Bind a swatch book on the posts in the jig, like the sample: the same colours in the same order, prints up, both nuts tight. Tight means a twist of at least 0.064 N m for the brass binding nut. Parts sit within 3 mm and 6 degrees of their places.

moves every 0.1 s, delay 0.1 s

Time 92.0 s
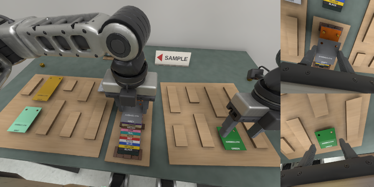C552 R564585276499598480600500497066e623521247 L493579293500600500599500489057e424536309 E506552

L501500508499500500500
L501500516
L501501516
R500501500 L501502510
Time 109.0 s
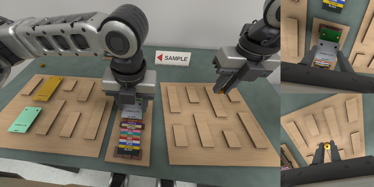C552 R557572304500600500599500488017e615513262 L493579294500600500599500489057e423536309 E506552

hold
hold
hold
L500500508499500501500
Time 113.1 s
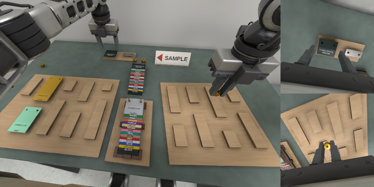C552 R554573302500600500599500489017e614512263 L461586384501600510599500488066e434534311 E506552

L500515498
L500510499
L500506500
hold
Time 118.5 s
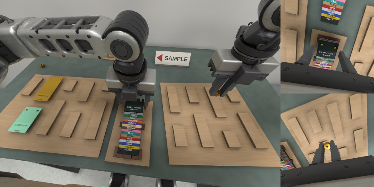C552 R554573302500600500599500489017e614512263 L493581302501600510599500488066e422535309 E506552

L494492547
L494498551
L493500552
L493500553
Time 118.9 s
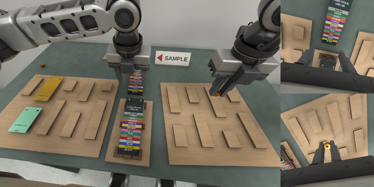C552 R554573302500600500599500489017e614512263 L491578323501600509599500489066e420533308 E506552

L494500553e506497502
L494500553e509494503
L494501553501501500500
L494501553
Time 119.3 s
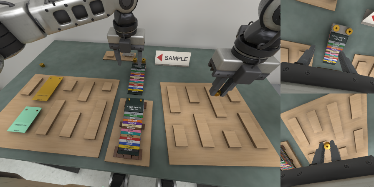C552 R554572302500600500599500489017e614511263 L488577346501600509599500489066e422531309 E506552

L494504552
L495508551
L496512546
L496514541
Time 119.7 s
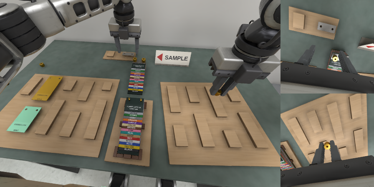C552 R554572302500600500599500489017e614512263 L485579369501600509599500488066e433531311 E506552

L497513532
L499511523
L500507513
L500503505
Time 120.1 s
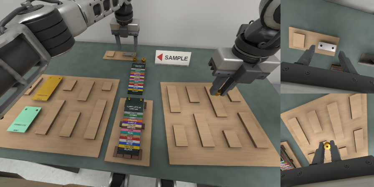C552 R554572302500600500599500489017e614512263 L484585381501600509599500488066e451532311 E506552

L500500501501500500500
hold
hold
L501502500
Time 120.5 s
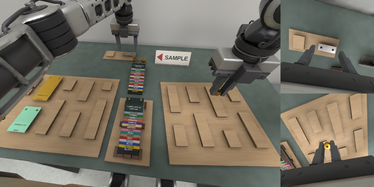C552 R554572302500600500599500489017e614512263 L484585382501600510599500488066e451532311 E506552

L500509499
L500515498
L500514499
L500511500
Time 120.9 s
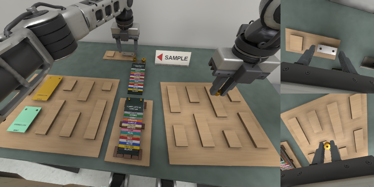C552 R554572302500600500599500489017e614512263 L484589381501599510599500488066e450534311 E506552

L500506500
hold
hold
L500500500500499500488
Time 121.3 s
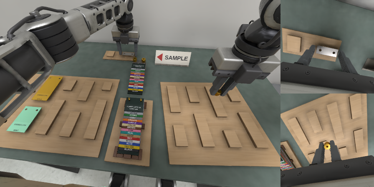C552 R554572302500600500599500489017e614512263 L484591381501599510599500488066e450535311 E506552

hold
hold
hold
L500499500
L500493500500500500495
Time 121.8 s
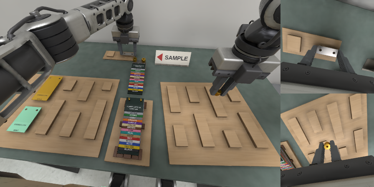C552 R554572302500600500599500489017e614512263 L484591381501599510599500489058e450535311 E506552

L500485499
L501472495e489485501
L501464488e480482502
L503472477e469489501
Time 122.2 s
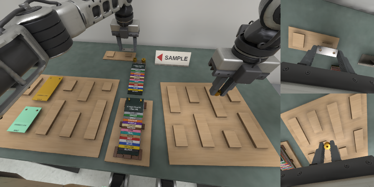C552 R554572302500600500599500489017e614512263 L484583379501599510599500489058e448533312 E506552

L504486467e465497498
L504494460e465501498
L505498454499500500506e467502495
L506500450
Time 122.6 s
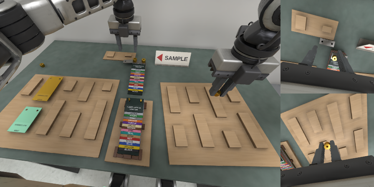C552 R554573302500600500599500489017e614512263 L485576365501599511599500489053e433530311 E506552

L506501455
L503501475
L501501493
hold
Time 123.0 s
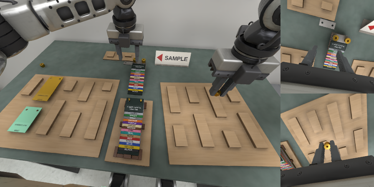C552 R554572302500600500599500489017e614512263 L487577350501599511599500489054e424531310 E506552

L500500501500500500512
L499500507499500500500
L498500515498501500500
L498501527496501500500
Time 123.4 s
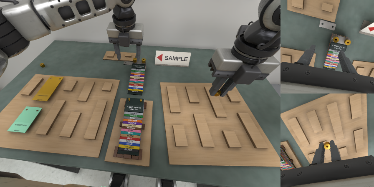C552 R554572302500600500599500489017e614512263 L487577352501600509599500489066e425531310 E506552

L498503536494502500500
L498514533494502501500
L498527525496501501500
L498529515
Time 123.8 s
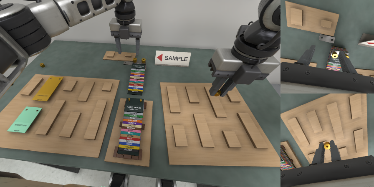C552 R554572302500600500599500489017e614512263 L486581365500600501599500486066e436531312 E506552

L499522506500500500500
L500512501
hold
hold
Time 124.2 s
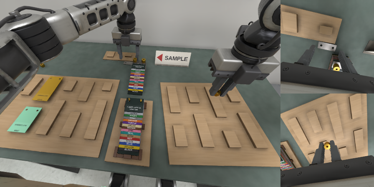C552 R554572302500600500599500489017e614512263 L486589368500600500599500486066e441535312 E506552

L500509501
L500517502
L500517501
L500510500
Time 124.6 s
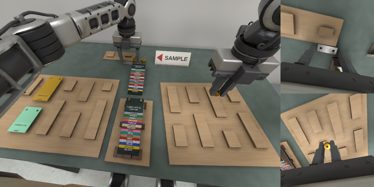C552 R554572302500600500599500489017e614512263 L485593368500600500599500486066e441537311 E506552

L500505500
L500503500
hold
hold
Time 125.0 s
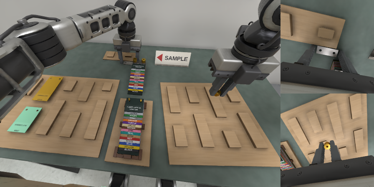C552 R554572302500600500599500489017e614512263 L485596368500600500599500486066e441539311 E506552

L500500500500500500488
hold
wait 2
L500499500
L500492500500500500495
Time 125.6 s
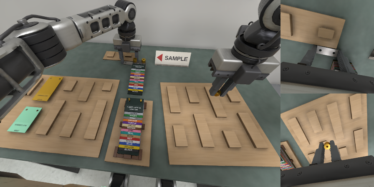C552 R554572302500600500599500489017e614512263 L485596368500600500599500486058e441539311 E506552

L500483500
L500469500e498483501
L500459497e497477502
L502462483e484481500
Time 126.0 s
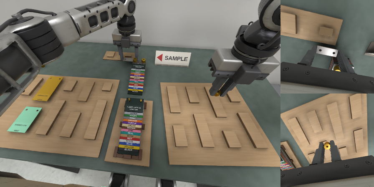C552 R554572302500600500599500489017e614512263 L485588368500600500599500486058e441535312 E506552

L504473467
L505486455
L506496449499499500500
L506501447
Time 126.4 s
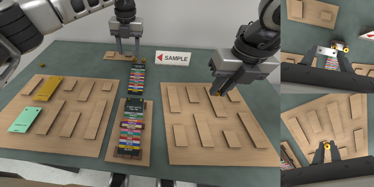C552 R554572302500600500599500489017e614512263 L487575356500600501599500486058e431530311 E506552

L506501446
L506501446e485501496
L506501447499499500500
L507501447
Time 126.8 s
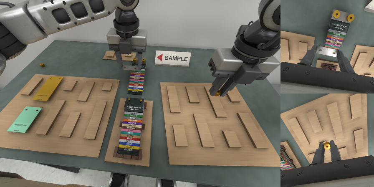C552 R554572302500600500599500489017e614512263 L489576333500600501599500487058e422532309 E506552

L507502447
L507505448
L506507452499499500500
L505507464
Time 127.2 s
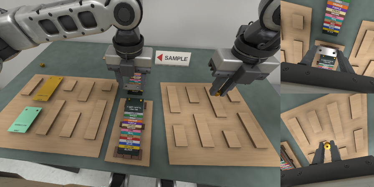C552 R554572302500600500599500489017e614512263 L492577307500600500599500488058e421534309 E506552

L503505478
L502503490
L501501497
hold
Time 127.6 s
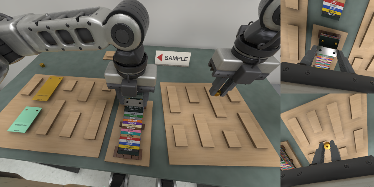C552 R554572302500600500599500489017e614512263 L493579299500600500599500489058e423535309 E506552

hold
L501500508
L502500515
L501501514
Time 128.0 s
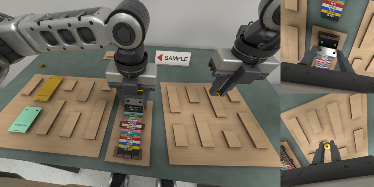C552 R554572302500600500599500489017e614512263 L493579301500600500599500489058e423535309 E506552

L501502509
L501503504
L500505501
L500508500
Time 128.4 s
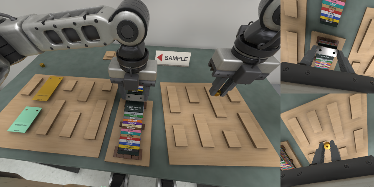C552 R554572302500600500599500489017e614512263 L494580304500600500599500489058e423535309 E506552

L500510500
L500508500
L500504500500500500510
L500501500500500500507
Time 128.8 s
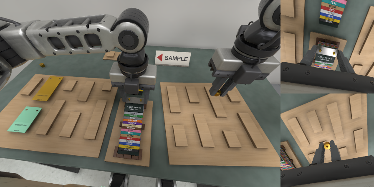C552 R554572302500600500599500489017e614512263 L494583304500600500599500489058e423537309 E506552

hold
hold
R499500500 L500499500
R494500500 L499493500
R486501501 L496487502
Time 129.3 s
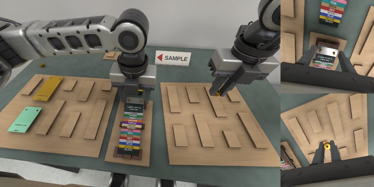C552 R553572302500600500599500489017e614512263 L494582304500600500599500489065e422537309 E506552

R474502501 L484483508
R464503502 L471483515500500500469
R457504502 L461490520500501500500e464492486
R454504502e465492531 L456497523e460495481
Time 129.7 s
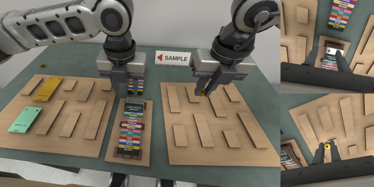C552 R541573303500600500599500489017e608510271 L485576309500600500599500488034e416534307 E506552

R452504502e462491530 L455499524500501500500
R452504502e460494528 L455500524500501500500
R453505502e459499525 L455501524500501500500
R454503502e458499521 L455500524500502500500
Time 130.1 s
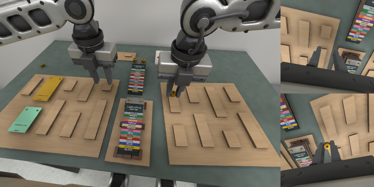C552 R520576304500600500599500489017e591508284 L465576320500600499599500487034e400533298 E506552

R456503501 L455500524
R460503502 L455500524
R471503502 L455500524501501501500
R482502501 L455500524501502501500
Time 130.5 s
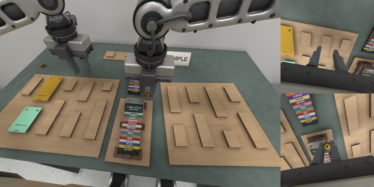C552 R502577305500600500599500489017e573508293 L445576330500600499599499485034e389533289 E506552

R492500500 L455500523
R498500500 L455500524500501500500
L455500524500501500500
L456500524
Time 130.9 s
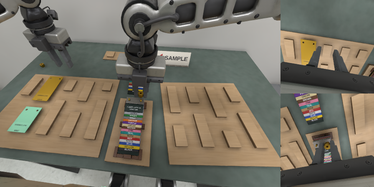C552 R499577305500600500599500489017e569508294 L423576342500600499598499483034e384533283 E506552

L455500524501501500500e499494500
L455500524501502500500e501496501
L455499524e505498507
L456500524500502501500e509499511
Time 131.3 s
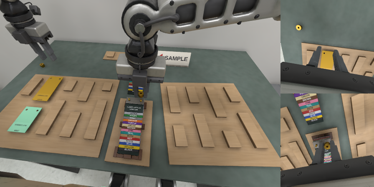C552 R499577305500600500599500489017e569508294 L405576352501600500598499481034e384532283 E506552

L456500525e513496516
R500500500499500500500 L458504524501501501500
L467517518
L479529512
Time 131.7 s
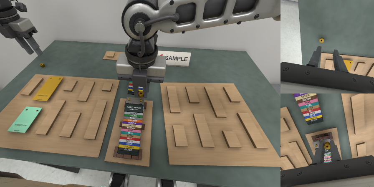C552 R499577305500600500599500489017e569508294 L386578362501600500598499479034e389531289 E506552

L490528507
L498520503
R500499500 L501510500
L501503500
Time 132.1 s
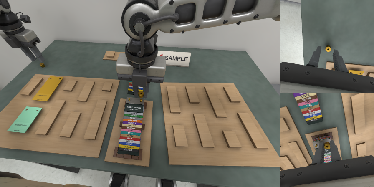C552 R499577305500600500599500489017e569509294 L382588364500600500598500479034e393535293 E506552

hold
hold
R500501498
R500502496
R500504496
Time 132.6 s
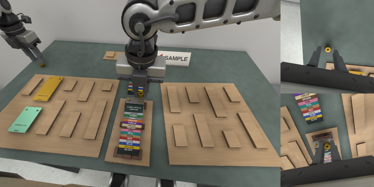C552 R499577305500600500599500489017e569509294 L383588364500600500598500479034e393535292 E506552

R500505497
R500505499
R500505500
R500505500
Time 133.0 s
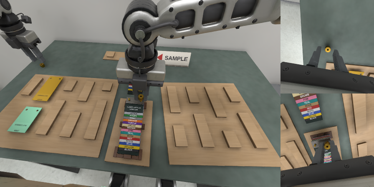C552 R499580304500600500599500489017e569510294 L383588364500600500598500479034e393535292 E506552

R500504500500504500500
R500503500500522500500
R500501500500542500500e497491498
R500501500500551500500
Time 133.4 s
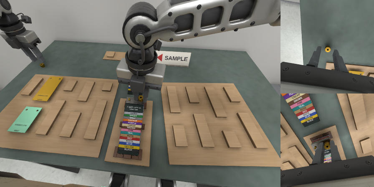C552 R499581304500600500594500467017e568510295 L383588364500600500598500479034e392535292 E506552

R500501500500552500500
R500501500500552500500
R500501500500553500500e495490497
R500501500500553500500
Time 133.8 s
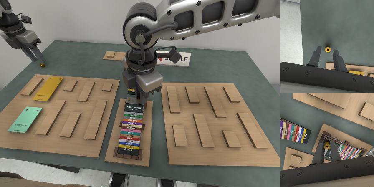C552 R499581304500600500542500409017e567506293 L383588364500600500598500479034e393535292 E506552

R499501500500552500500
R499501500500552500500e493487496
R500501500500553500500
R500501500500553500500
